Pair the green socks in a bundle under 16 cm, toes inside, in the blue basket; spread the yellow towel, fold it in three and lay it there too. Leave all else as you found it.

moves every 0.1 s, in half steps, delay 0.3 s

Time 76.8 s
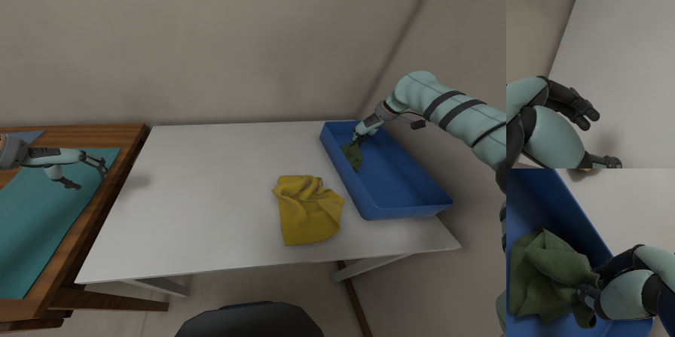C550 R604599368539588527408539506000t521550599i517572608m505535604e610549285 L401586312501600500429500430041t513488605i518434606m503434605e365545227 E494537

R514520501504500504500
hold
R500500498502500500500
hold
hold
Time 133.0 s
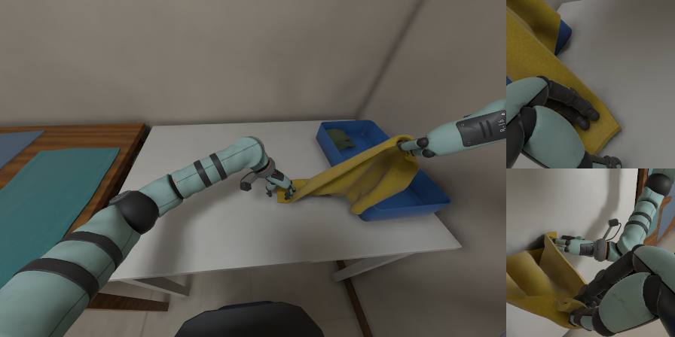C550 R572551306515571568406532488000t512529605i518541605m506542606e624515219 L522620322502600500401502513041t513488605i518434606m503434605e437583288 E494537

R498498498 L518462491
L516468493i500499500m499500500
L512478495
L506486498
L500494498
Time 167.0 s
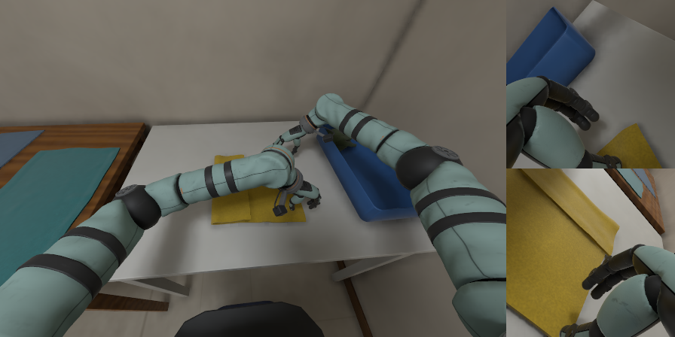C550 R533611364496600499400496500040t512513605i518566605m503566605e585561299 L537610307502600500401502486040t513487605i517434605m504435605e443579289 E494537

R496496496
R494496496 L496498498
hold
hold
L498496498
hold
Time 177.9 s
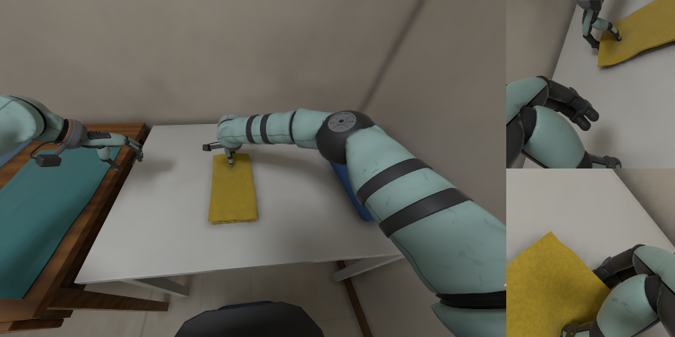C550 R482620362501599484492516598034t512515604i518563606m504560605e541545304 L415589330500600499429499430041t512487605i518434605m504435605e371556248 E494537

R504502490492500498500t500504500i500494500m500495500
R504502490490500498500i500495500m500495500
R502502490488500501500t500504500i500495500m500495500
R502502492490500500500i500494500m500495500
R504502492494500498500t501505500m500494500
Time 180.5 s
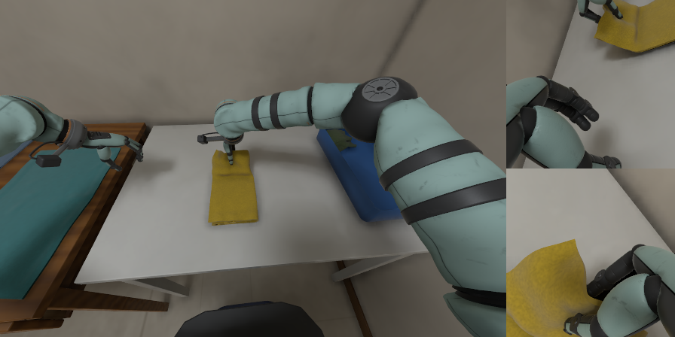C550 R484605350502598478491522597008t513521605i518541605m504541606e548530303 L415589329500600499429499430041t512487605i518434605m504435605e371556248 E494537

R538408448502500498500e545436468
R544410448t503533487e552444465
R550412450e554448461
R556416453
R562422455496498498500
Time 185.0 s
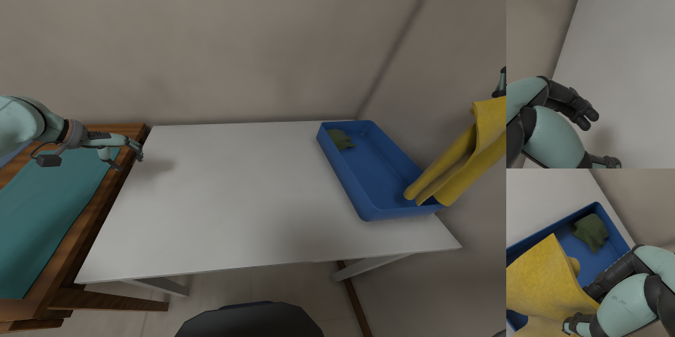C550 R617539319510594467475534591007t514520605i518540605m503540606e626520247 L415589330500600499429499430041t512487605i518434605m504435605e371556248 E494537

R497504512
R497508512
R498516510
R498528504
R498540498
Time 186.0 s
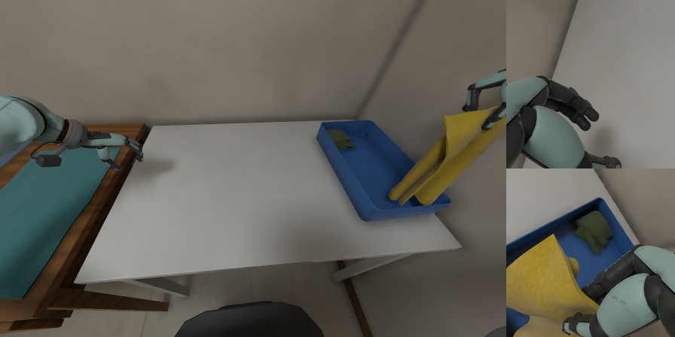C550 R616552322510594467475534591007t513520605i518540605m503540606e628523245 L415589330500600499429499430041t512487605i518434605m504435605e371556248 E494537

R498578538510510502500
R496580552514510501500
R495582560516512501500
R495582564514512503500m502488493
R495578568512510501500e479502571
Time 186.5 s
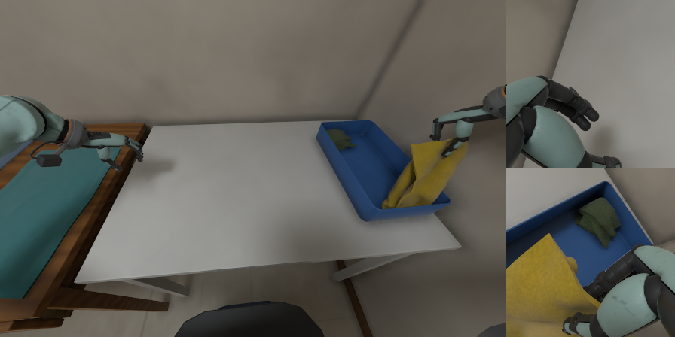C550 R616574328507596472481529594007t513520605i518540605m503540606e628525247 L415589330500600499429499430041t512487605i518434605m504435605e371556248 E494537

R496574574510508500500i497480489e472506583
R496568578506506500500e464516592
R494566582
R494562584502502500500 L500498498
R496552576
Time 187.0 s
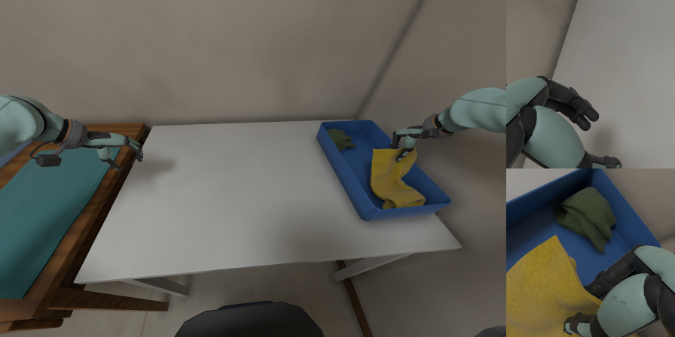C550 R614597348502598480489520597007t513521605i518541605m503541607e621527266 L415589330499600500429499430041t512487605i518434605m504435605e371556248 E494537

R495542562500500498500t503534487i497481490m502488493
R494528544t502525492i498490495m501496496
R495514528t501508497i500509500m500513500
R497502514t501495499i501520500m500521499
R498494504t501492500i504521500m501518499
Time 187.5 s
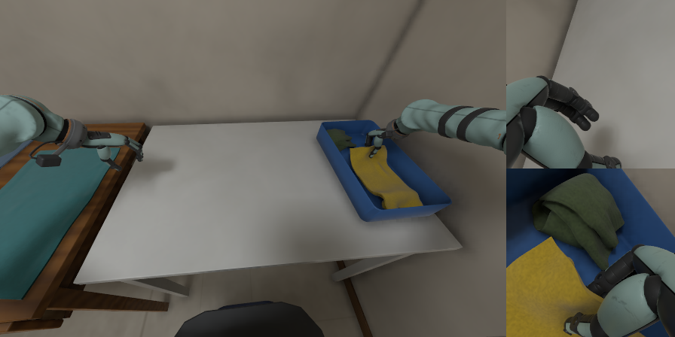C550 R612612367502598478490522597007t512521605i518541605m503541607e608540286 L415589329499600499429499430041t512487605i518434605m504435605e371556247 E494537

R498486500t501490500i503518498m501516497
R498476502t500494500i501508499m501506499
R498464504t500498500i500501500m500502500
R498452502502500500500
R500438494504500502500t500501500m500499500
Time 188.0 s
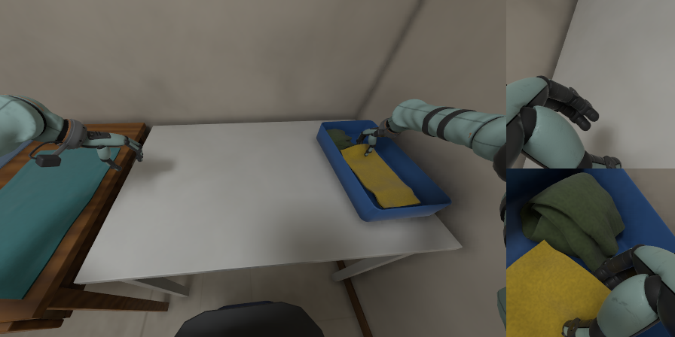C550 R612612371503598479490521597037t513515604i518565605m504564605e606541288 L415589329500600499429499430041t512487605i518434605m504435605e371556248 E494537

R499424488508500502500m500499500e513454475
R501412476514500501500
R500406466518500501500i500499500
R502412462518500501500
R502424464516500501500
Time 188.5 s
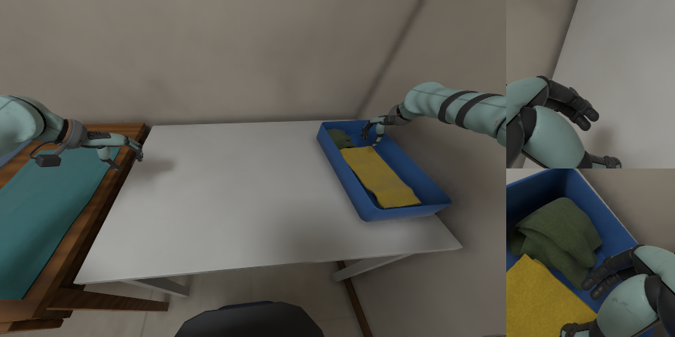C550 R612596370502599484490516598037t513515604i518564605m504564605e611530281 L415589329500600499429499430041t512487605i518434605m504435605e371556247 E494537

R501442474512500501500
R499462484506500502500
R500480492502500502500
hold
hold
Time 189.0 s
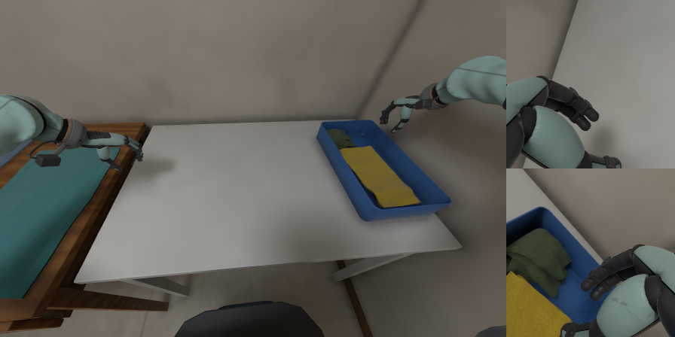C550 R612578363501600499490501599036t513515604i518563605m504564605e619523268 L415588330500600499429499430041t512487605i518434605m504435605e371556248 E494537

hold
hold
hold
hold
hold
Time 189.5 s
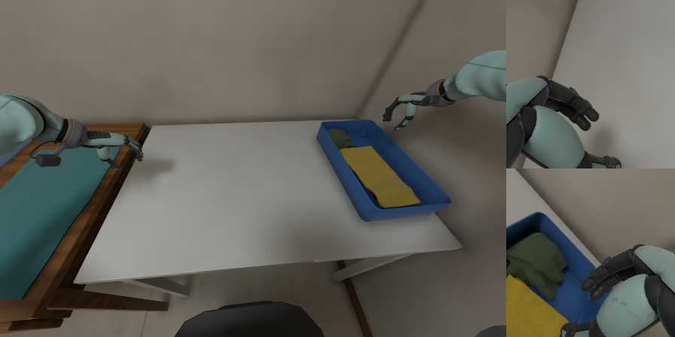C550 R612576362500600500490500599036t513515604i518563605m504564605e620523266 L415588330500600499429499430041t512487605i518434605m504435605e371556248 E494537

hold
hold
hold
hold
hold
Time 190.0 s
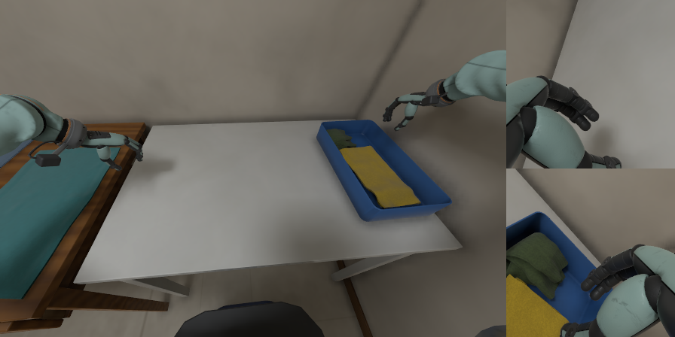C550 R612576362500600500490500599036t513515604i518563605m504564605e620523266 L415589330500600499429499430041t512487605i518434605m504435605e371556248 E494537

done
